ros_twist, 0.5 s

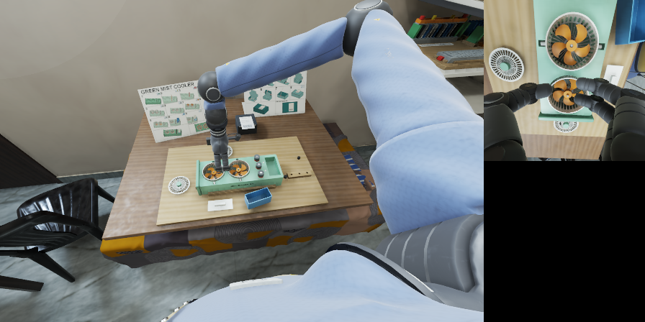R 667 -104 940, 0 0 -100, -98 18 0, 37, tips 0 -31 159, 15 28 161, -15 28 160. Base. Head -18 50. Camera 131 -27 1585, 61 -19 -77, -30 -95 0

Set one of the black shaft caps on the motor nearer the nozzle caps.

twist: {linear: {x: 0.003, y: -0.229, z: 0.012}, angular: {x: 0.00, y: 0.00, z: 0.00}}
gripper: {position: 0.023}
thumb: {thumb_x: 0.000, thumb_y: 0.014, thumb_z: 0.000}
index: {index_x: 0.000, index_y: -0.004, index_z: 0.000}
middle: {middle_x: 0.000, middle_y: -0.004, middle_z: 0.000}
cmd_vel: {linear: {x: 0.000, y: 0.000}, angular: {z: 0.000}}
head: {pan: 0.00, tilt: 0.00}
